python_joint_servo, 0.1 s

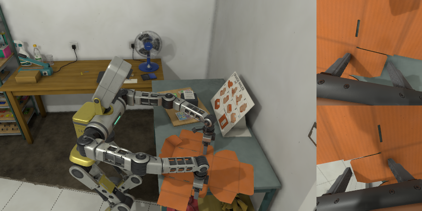R joints 91 12 -103 38 -76 82 -155, 613 -149 14, 0 5 -100, 1 100 5, 90. L joints 89 13 -96 38 -83 85 -157, 615 163 15, 0 -5 -100, 1 100 -5, 90. Torso joints 274. Base. Camera 632 -969 1131, -22 78 -59, 96 28 0
right.servo_j([1.597, 0.207, -1.794, 0.658, -1.333, 1.437, -2.703])
right.gripper.move(0.090)
left.servo_j([1.560, 0.234, -1.672, 0.658, -1.452, 1.475, -2.733])
left.gripper.move(0.090)
torso.move(0.274)
base.move(0.000, 0.000, 0.000)

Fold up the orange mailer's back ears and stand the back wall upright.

right.servo_j([1.597, 0.204, -1.795, 0.660, -1.333, 1.437, -2.700])
left.servo_j([1.557, 0.230, -1.671, 0.654, -1.449, 1.474, -2.734])
